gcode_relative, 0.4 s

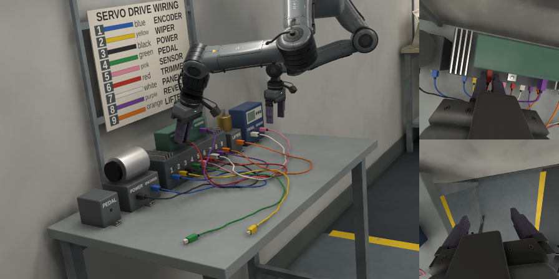R 221 -238 847, 9 -2 -100, -29 -96 -1, 94. L 399 431 963, 38 -13 -91, -33 -95 0, 17. Base. Camera -197 2014 1411, 29 -92 -27, -96 -27 -11

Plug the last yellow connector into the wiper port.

T2 G91 G1 X-36.5 Y13.2 Z16.5 A0.0 B-0.1 C2.4 S16.8
